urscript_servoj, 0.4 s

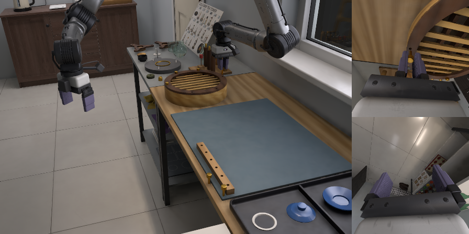R joints 45 14 -59 71 44 -89 45, 558 -85 198, 0 0 -100, 0 100 0, 94. L joints -12 26 -112 113 -21 -93 -19, -170 69 122, 0 0 -100, 77 -64 0, 14. Torso joints 549. Base. Camera 1213 772 669, -72 -51 -46, -56 83 -4
servoj([0.7874, 0.2479, -1.0288, 1.2460, 0.7700, -1.5581, 0.7878]) # right
rq_move(0) # right
servoj([-0.2125, 0.4524, -1.9613, 1.9677, -0.3666, -1.6160, -0.3354]) # left
rq_move(217) # left
set_torso([0.549])
set_base([0.000, 0.000, 0.0000])

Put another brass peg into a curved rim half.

servoj([-0.2082, 0.4440, -1.9497, 1.9039, -0.3551, -1.5593, -0.3246]) # left
rq_move(255) # left
set_base([0.000, 0.000, 0.0002])
